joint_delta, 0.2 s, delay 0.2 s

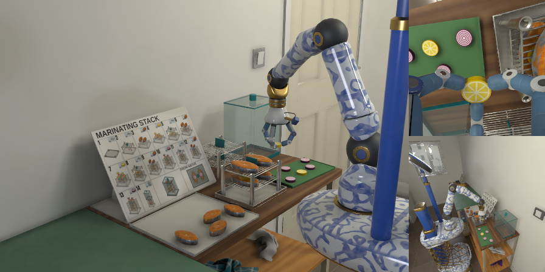R joints -8 18 -31 112 11 53 -75, 444 -125 134, 0 -1 -100, 68 73 -1, 33, tips 0 -25 132, 21 11 133, -21 12 132. Torso joints 502. Base. Camera -463 1278 704, 63 -71 -30, -75 -66 -1

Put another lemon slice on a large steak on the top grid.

R338448494528465517720485t500502499i496497498m504498498 B500500500
